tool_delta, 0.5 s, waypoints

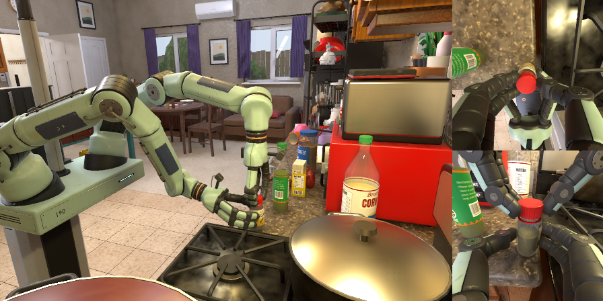R 74 452 824, 90 26 -35, -36 0 -93, 38, tips 0 -30 176, 15 30 178, -15 31 177. L 80 390 819, 0 100 1, -38 1 -93, 26, tips 0 25 176, 15 -24 177, -15 -24 177. Camera 497, -1 28 96, 100 3 0

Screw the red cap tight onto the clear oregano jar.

R501500500500500500485t500524491i500481494m500482495 L498500504499500605485t500477491i500517494m500517494
